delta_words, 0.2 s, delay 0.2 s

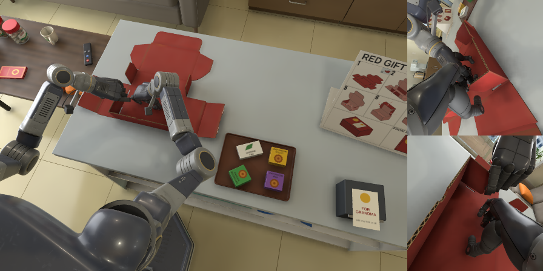R -263 952 537, 1 100 2, -93 0 36, 31, tips 15 15 108, 16 79 108, 6 43 74, -10 40 66, -22 39 60. L -362 905 548, 8 94 33, -97 1 23, 17, tips 17 -24 107, 17 -69 108, 6 -44 71, -10 -41 62, -21 -39 57. Base. Camera 952, -4 92 39, 100 4 0

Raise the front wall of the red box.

R right 1 down 15 near 2 tipnear 1 tipright 1 open 11t499494500i498510504m500500499r500501499l500500500 L left 1 up 8 near 4 tipaway 0 open 1t500500500i500500500m500500510r500500503l500500502 B500500500
